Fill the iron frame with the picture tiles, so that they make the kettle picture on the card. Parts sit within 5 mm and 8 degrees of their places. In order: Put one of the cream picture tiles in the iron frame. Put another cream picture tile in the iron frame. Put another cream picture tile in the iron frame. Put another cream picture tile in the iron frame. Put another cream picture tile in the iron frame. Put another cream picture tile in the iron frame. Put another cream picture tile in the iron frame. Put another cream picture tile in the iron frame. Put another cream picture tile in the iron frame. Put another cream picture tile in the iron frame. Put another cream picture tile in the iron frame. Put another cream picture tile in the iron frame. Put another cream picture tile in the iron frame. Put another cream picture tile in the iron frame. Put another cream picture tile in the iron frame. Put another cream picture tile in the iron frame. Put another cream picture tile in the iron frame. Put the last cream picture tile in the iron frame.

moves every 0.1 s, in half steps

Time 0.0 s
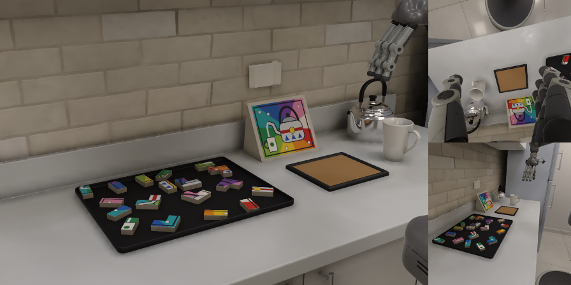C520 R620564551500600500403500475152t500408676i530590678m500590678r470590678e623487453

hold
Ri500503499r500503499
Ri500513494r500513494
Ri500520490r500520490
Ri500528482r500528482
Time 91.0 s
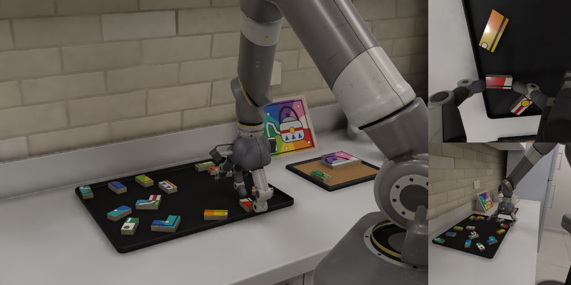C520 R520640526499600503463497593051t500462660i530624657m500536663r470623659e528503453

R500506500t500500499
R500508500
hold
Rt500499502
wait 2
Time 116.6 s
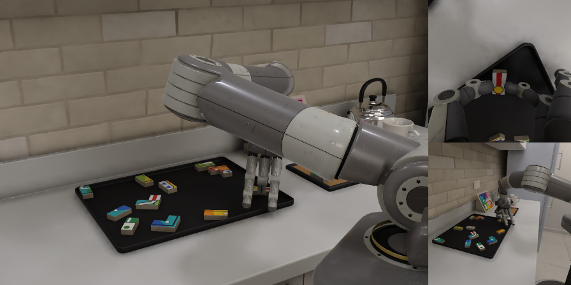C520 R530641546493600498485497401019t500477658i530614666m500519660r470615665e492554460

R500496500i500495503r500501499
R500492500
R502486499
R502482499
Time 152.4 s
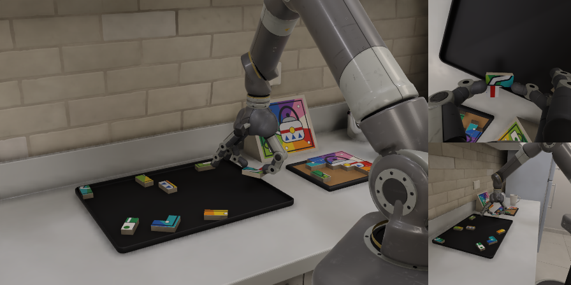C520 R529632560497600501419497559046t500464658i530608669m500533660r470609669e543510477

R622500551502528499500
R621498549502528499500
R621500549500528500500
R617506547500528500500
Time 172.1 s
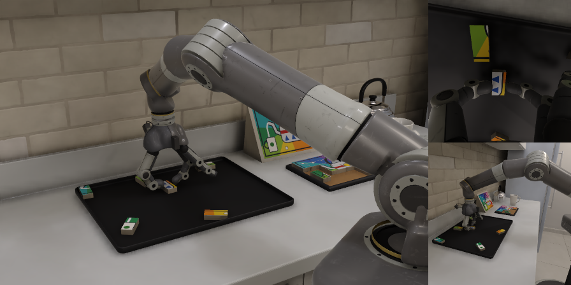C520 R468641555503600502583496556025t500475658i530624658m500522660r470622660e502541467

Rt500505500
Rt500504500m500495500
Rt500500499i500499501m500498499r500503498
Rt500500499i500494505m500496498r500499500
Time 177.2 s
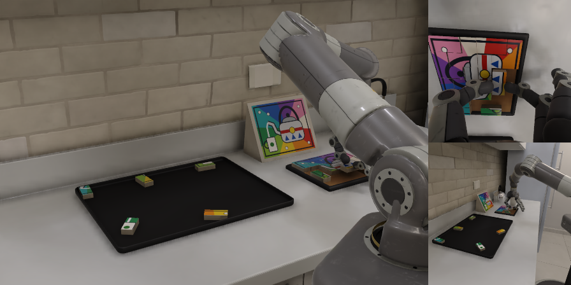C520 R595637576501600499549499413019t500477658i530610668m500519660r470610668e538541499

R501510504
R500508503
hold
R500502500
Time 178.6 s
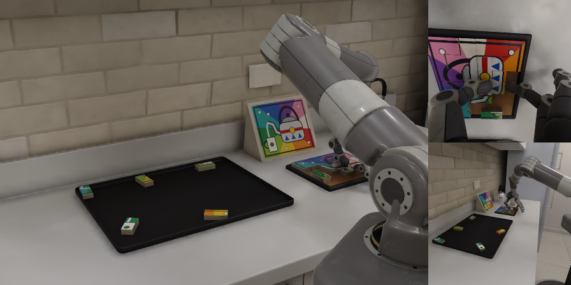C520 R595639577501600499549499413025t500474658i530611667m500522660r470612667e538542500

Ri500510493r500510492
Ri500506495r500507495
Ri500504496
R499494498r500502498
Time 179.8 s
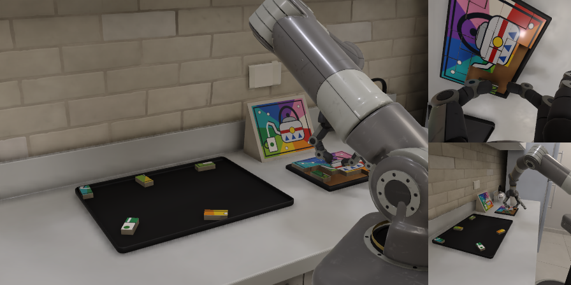C520 R580632567501600501580500440026t500474658i530625657m500524660r470625657e531528487

R398498433497422500500
R394500431497418500500
R394498431498418501500
R394498428498418501500
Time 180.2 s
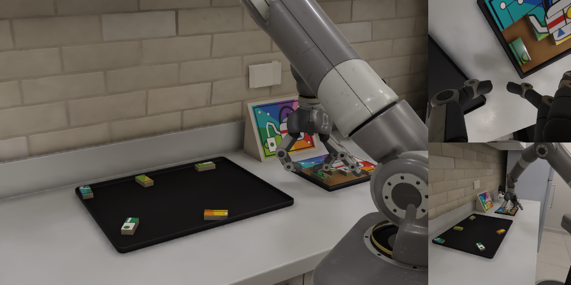C520 R557632552501600501600499498026t500474658i530625657m500524660r470625657e526515470

R394500428498418501500
R394500431497420500500
R395500433497420500500
R394502431498418501500
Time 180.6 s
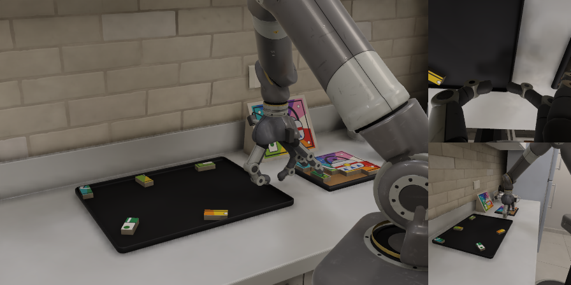C520 R533632536501600501582499558026t500474658i530625657m500524660r470625657e527506455

R395504430498418501500
R399506435498424501500
R409510440498430501500
R424512450500440500500
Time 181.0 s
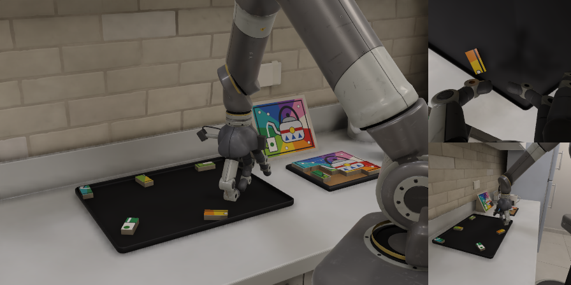C520 R511633522500600500535500594026t500474658i530625657m500524660r470625657e528502447

R440512461500454500500
R456512471498468501500
R471512482498480501500
R485508491498488501500
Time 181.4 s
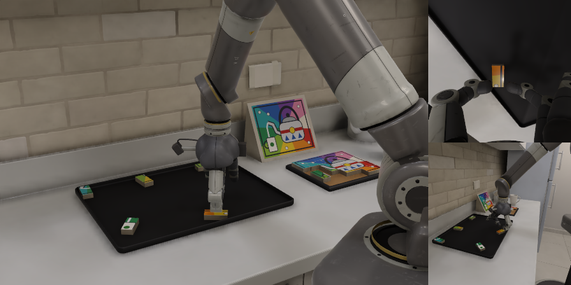C520 R501636515500600500508500600026t500474658i530625657m500524660r470625657e527502445

R492504496498494501500
R497502500500498500500
hold
hold
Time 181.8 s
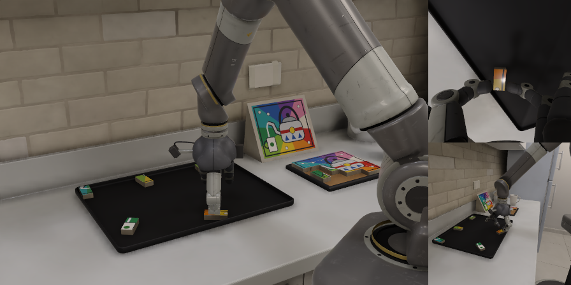C520 R499637514500600500504500600026t500474658i530625657m500524660r470625657e526502445

hold
hold
hold
R501504502
R504510505
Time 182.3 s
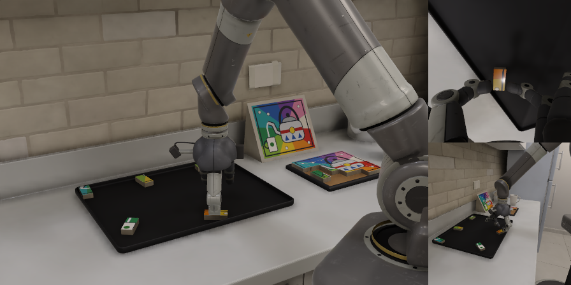C520 R500637515500600500505500600026t500474658i530625657m500524660r470625657e526502445

R502514503
R500514500
R500514500
R500510500
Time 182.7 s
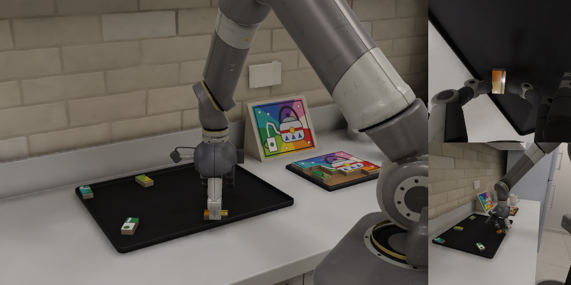C520 R500640515500600500505500600026t500474658i530625657m500524660r470625657e525504447

R500506500
R500504500
hold
hold
hold
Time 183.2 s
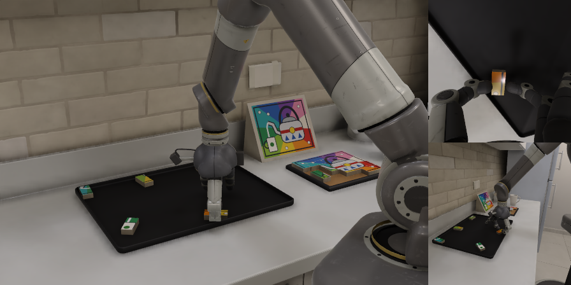C520 R500641515500600500505500600026t500474658i530625657m500524660r470625657e524504447

R502500499t500504500m500496500
R502502499t500505500m500495500
R500502500m500495500
Rt500504500m500495500
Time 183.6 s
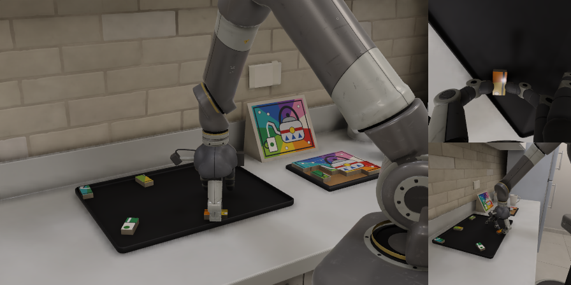C520 R500641515500600500505500600020t500477658i530625657m500520661r470625657e524504447

R500498500t500500499i500499500m500498499r500499501
Ri500496503m500497498r500494505
R500498500t500502498i500495504m500496498r500493506
Ri500497503r500492506
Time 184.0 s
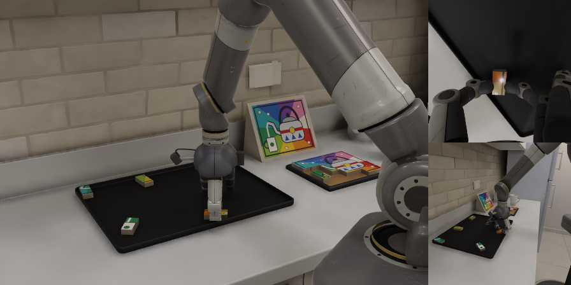C520 R500641515500600500505500600019t500477658i530616664m500519660r470619661e524504447

R500496500r500492506
R500494500i500501499r500493505
R500490500r500494504e498498491
R500484500i500499501
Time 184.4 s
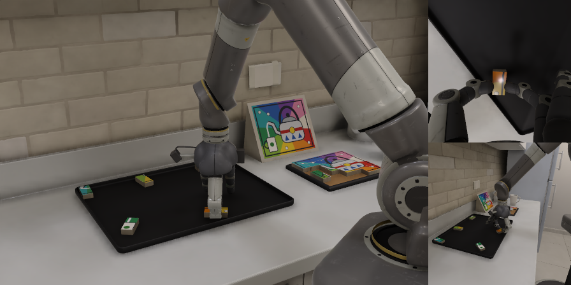C520 R500639515500600500505500600019t500477658i530616664m500519660r470611667e525504446

R500480500i500497502
R502478503500502500500
R509478505500508500500i500499501r500499501
R519480511500516500500i500498501
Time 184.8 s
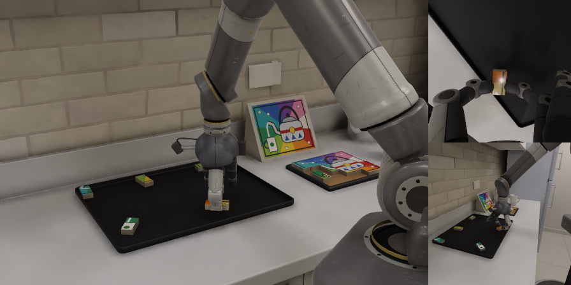C520 R501635516500600500509500600019t500477658i530615665m500519660r470610668e526502444

R539484520500528500500
R556488532500542500500i500499500
R576492544500558500500i500498501
R594494553499568498500
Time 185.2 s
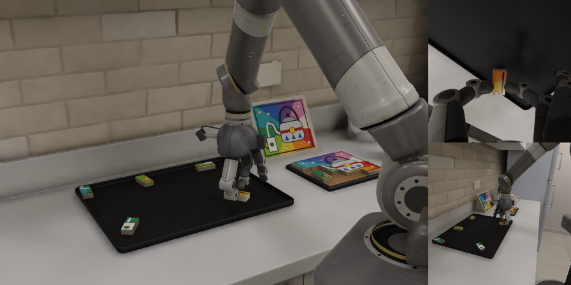C520 R515632524500600500545500589019t500477658i530612667m500519660r470609669e528501446

R603498559500576500500
R608498562500580500500
R610500561500582500500
R608500562502582499500
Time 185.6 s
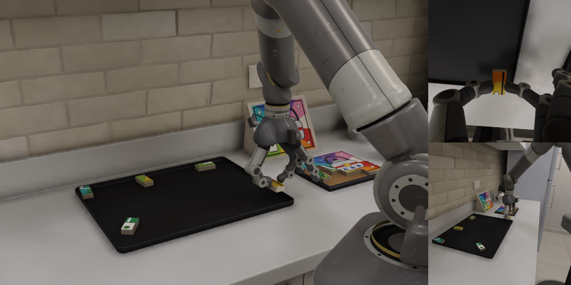C520 R539632537500600500588501547019t500477658i530611668m500519660r470609669e528505456

R608500562502582499500
R608500562502580499500
R610500561502580499500
R610500561500582500500e502554573
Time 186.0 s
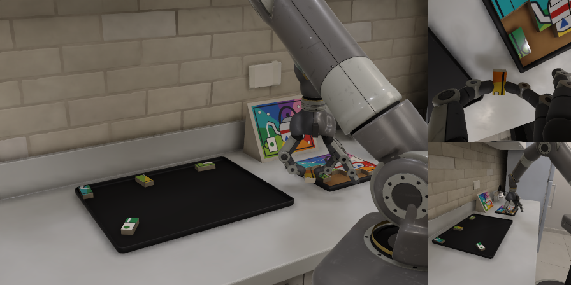C520 R564632551500600500599500485019t500477658i530611668m500519660r470609669e528514470

R608502562500582500500
R608504562502580499500
R601504555502574499500
R587506548502564499500
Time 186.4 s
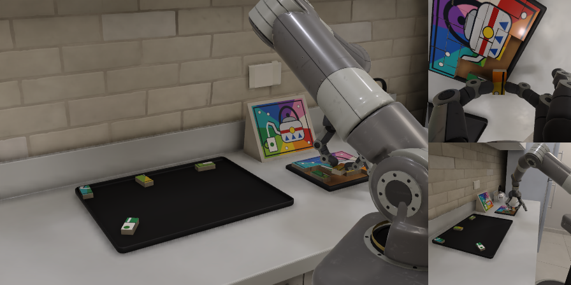C520 R586633564500600499573500432019t500477658i530611668m500519660r470609669e532527487

R570508539502552499500
R554508529502540499500
R536506520502526499500
R523506513502516499500
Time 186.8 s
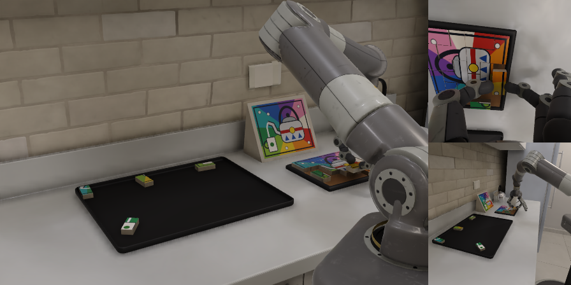C520 R597635570500600499552499415019t500477658i530611668m500519660r470609669e537536496

R511504507502510499500
R504500502
hold
R500500500501500502500
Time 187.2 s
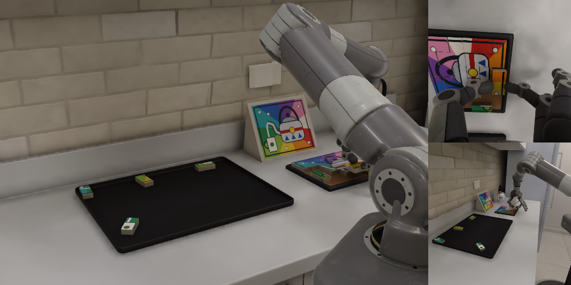C520 R598635570500600500549500413019t500477658i530611668m500519660r470609669e538537497

hold
hold
hold
R497504500498500497500
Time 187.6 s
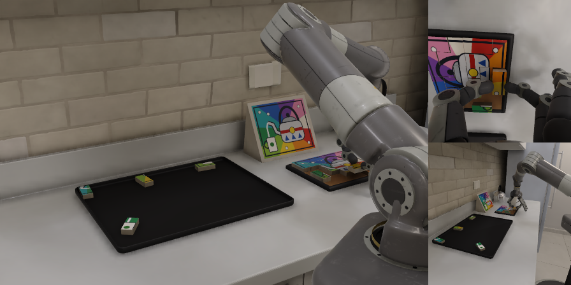C520 R598635570500600500549500413019t500477658i530611668m500519660r470609669e538537497

R496510498496500495500
R497512500
R500510500499500498500
R501508502
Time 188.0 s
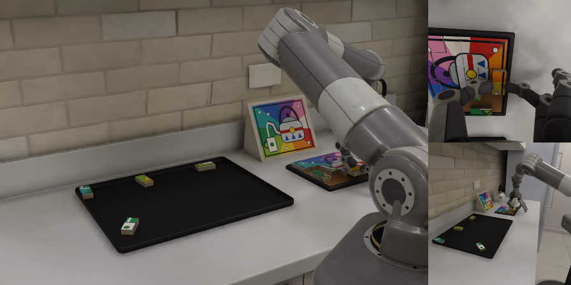C520 R598638570502600498549497413019t500477658i530611668m500519660r470609669e537539498

R500510503
R500508503
R501504502
hold
hold
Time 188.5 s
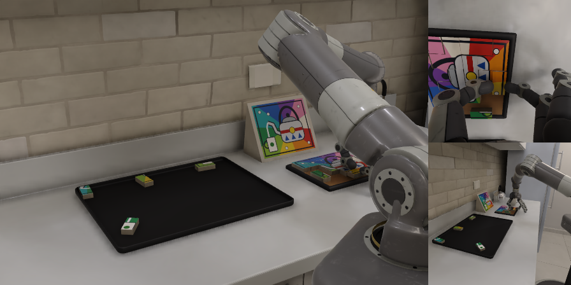C520 R598639571502600498549497413019t500477658i530611668m500519660r470609669e537540499

R499500498t500502499i500499501m500497499
Rt500501500i500499500m500499500
Rt500499500i500501500m500501500
Rt500497500i500501499m500502500
Rt500496500m500504500
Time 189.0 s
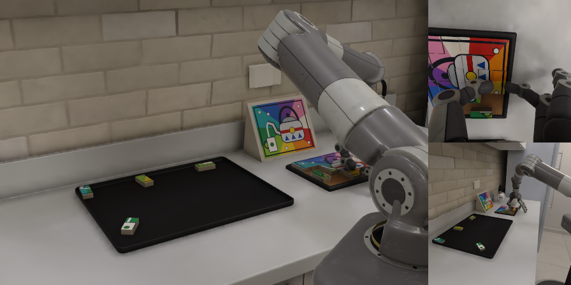C520 R598639571502600498549497413020t500476658i530611668m500520660r470609669e537540498

Rt500498500i500505496m500504500r500507495
Ri500510493r500511492
Ri500511492r500512491
Ri500508493r500509493
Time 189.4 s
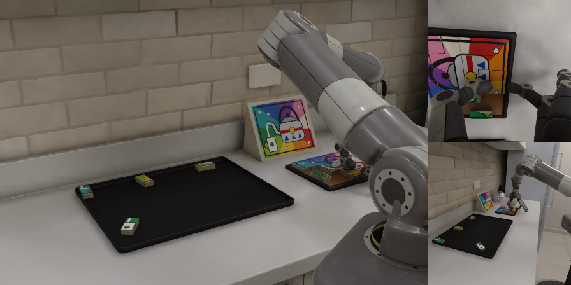C520 R598639571502600498549497413026t500474658i530620661m500523660r470619662e537540498

Ri500504496
R500498500i500503497r500503497
R500490500
R500484500
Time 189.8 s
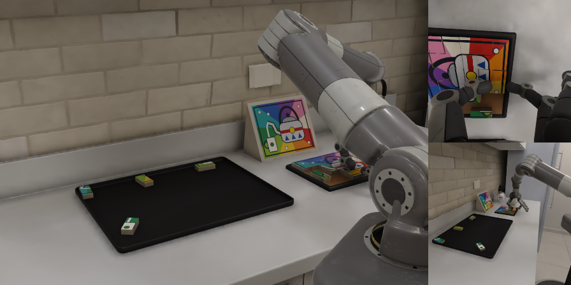C520 R598638571502600498549497413026t500474658i530624657m500524660r470623658e537540498

R492478496498492501500r500501499
R481476489498484501500
R465478482498470501500
R449482474498456501500
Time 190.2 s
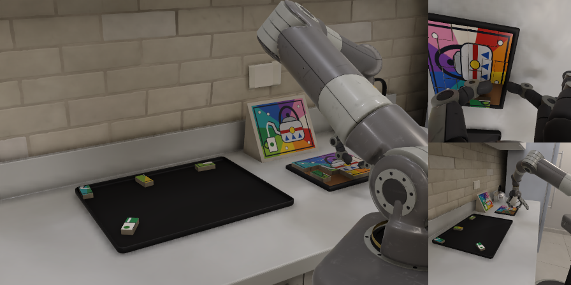C520 R594634568502600498560497420026t500474658i530624657m500524660r470624657e536535495

R431486468497442502500
R418492461495430504500
R407496457494422502500
R401498456494416502500
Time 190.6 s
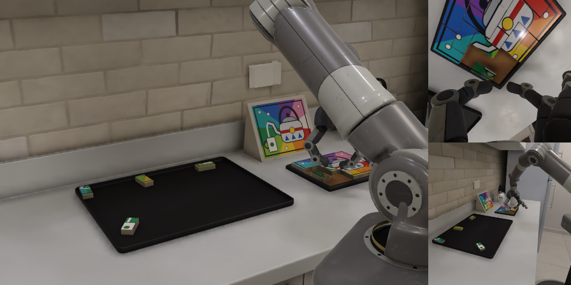C520 R576632560501600496592497461026t500474658i530624657m500524660r470624657e531524483

R399500457494414502500
R399500460494416499500e477468449
R395500461494416499500e476474450
R392500464494416499500
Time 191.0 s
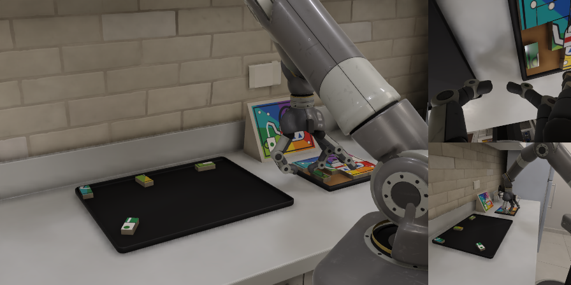C520 R553632551505600494597497526026t500474658i530624657m500524660r470624657e527516471

R394500467493418498500
R392500471495418497500
R388500475496416495500
R386500479496416495500
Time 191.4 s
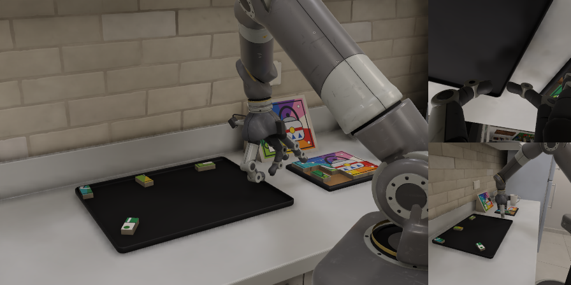C520 R529632544512599496561496579026t500474658i530624657m500524660r470624657e523512462

R384500483498416497500
R382500484498416497500
R380500488499416496500
R379500492501418494500
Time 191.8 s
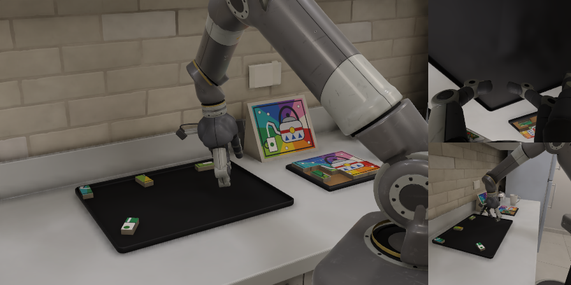C520 R503631541516599503499497600026t500474658i530624657m500524660r470624657e519513458

R377500496502418496500
R374500499502416496500
R374500503502416496500
R373500507503416498500
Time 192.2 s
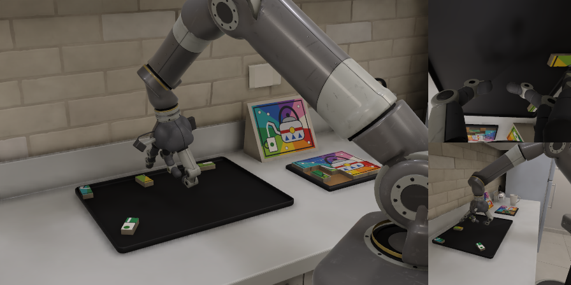C520 R475631541514598514439498579026t500474658i530624657m500524660r470624657e513518458

R372500510504416499500
R371500511506416501500
R369504515506416501500
R371506518506418501500
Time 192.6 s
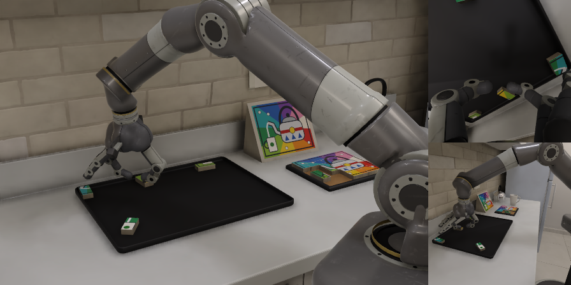C520 R449632543505597522406497533026t500474658i530624657m500524660r470624657e507528462

R380510519505424503500
R393512519505432503500
R414514517505444503500
R434514514502458503500
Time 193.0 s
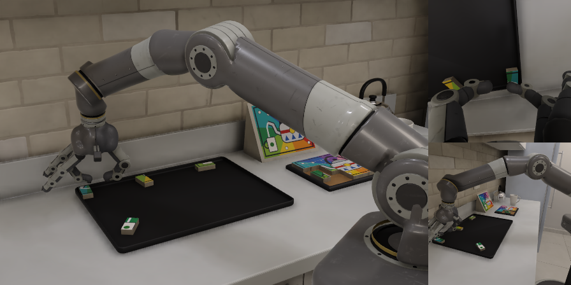C520 R421634547491596525404498473026t500474658i530624657m500524660r470624657e503543470

R458512511502472503500
R475510507502482503500
R487506503
R493502501500496503500
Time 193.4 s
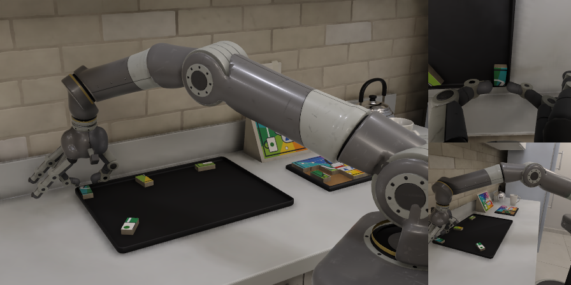C520 R414636548486596524409497458026t500474658i530624657m500524660r470624657e501550473

hold
R501502502
hold
hold
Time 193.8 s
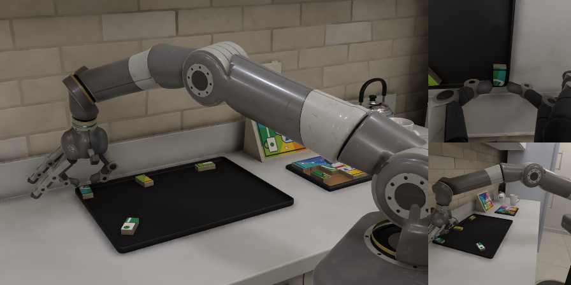C520 R414637548485596523410496457026t500474658i530624657m500524660r470624657e501550473

R500500500
hold
hold
R499504498m500499500
R499510498t500502499i500498502m500496498r500498502
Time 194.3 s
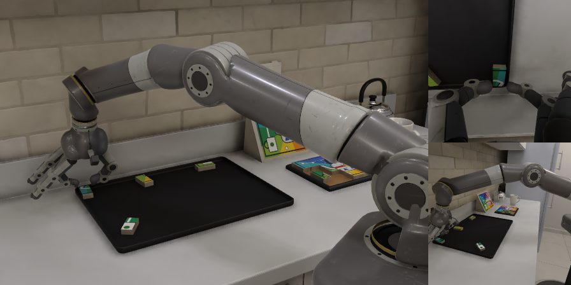C520 R414637548485596523410496457026t500474658i530624657m500523660r470624657e501551473

R499514498t500502500i500501500m500498500r500501500
R500514500t500502499i500499501m500497499r500498502
R500512500i500494505r500494505
R500510500t500501500i500501499m500501500r500501499
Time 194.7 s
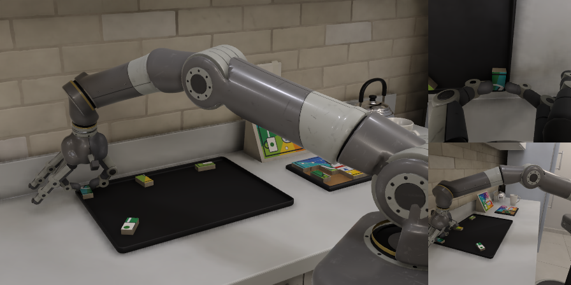C520 R414640548485596523410496457021t500476657i530621660m500520659r470621660e501552473

R500506500i500502498m500501501
Rt500500501
R500506500
Rt500499502
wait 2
R502504499
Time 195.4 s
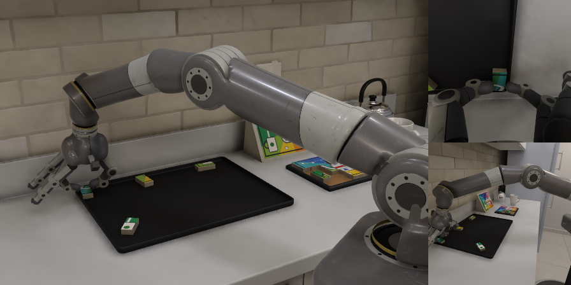C520 R414640548485596524410496457022t500477657i530624657m500522660r470625657e501552473

R503502500
R504502502t500498503
R507504502
R509504505
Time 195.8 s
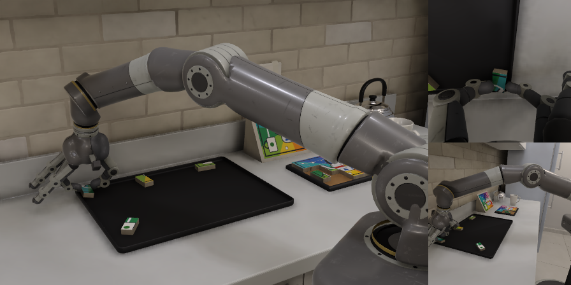C520 R415640548485596524410496457022t500476658i530624657m500522660r470625657e501551473

R509504505
R508504504
R507502502t500501499
Rt500501498
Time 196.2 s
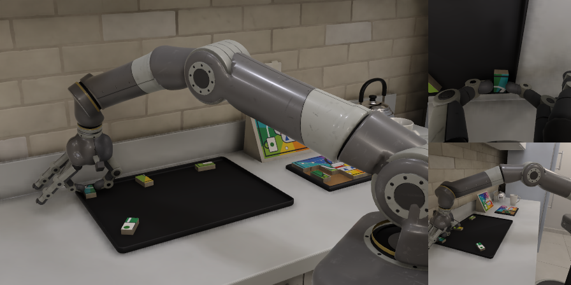C520 R417641549485596523410496457023t500475660i530624657m500522660r470625657e502550474

hold
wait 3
Rt500505500
hold
hold
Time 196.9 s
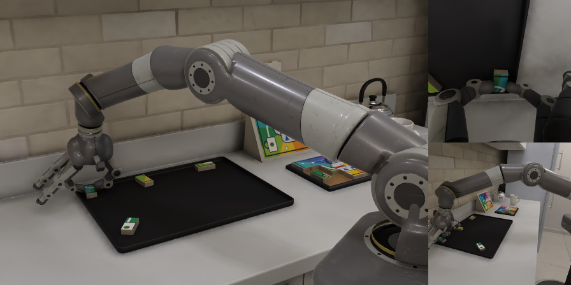C520 R417641549485596523410496457020t500479658i530624657m500522660r470625657e502550474

Rt500499500m500499500
Rt500500499i500497503m500496498r500496503
Ri500494505r500493506
Ri500493506r500493506
Ri500492506r500493505
